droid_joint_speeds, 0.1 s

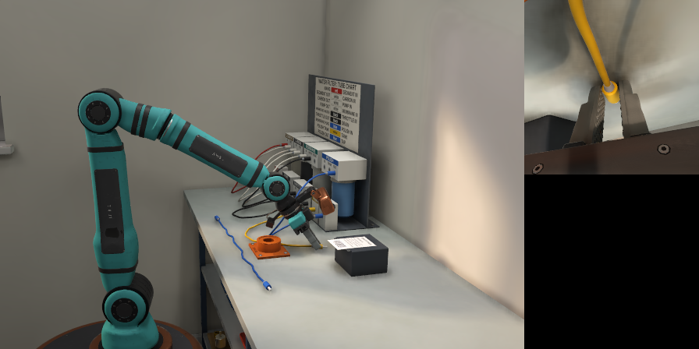R joints 15 -8 128 -8 25 11, 624 -161 17, 54 -20 -82, 35 94 0, 17. Camera -33 -1621 623, 30 92 -24, 95 -31 0

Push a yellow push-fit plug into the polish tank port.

[0.00, 0.00, 0.00, 0.00, 0.00, 0.00, 1.00]
